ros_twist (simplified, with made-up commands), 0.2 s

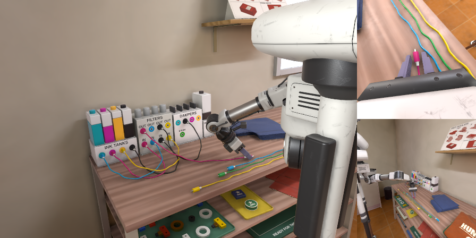R 676 -236 17, -25 -63 -74, -93 37 0, 27. Base. Camera -79 507 532, 84 -45 -31, -49 -87 -6

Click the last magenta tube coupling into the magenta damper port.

twist: {linear: {x: 0.001, y: -0.002, z: -0.006}, angular: {x: 0.00, y: 0.00, z: 0.00}}
gripper: {position: 0.027}
cmd_vel: {linear: {x: 0.000, y: 0.000}, angular: {z: 0.00}}
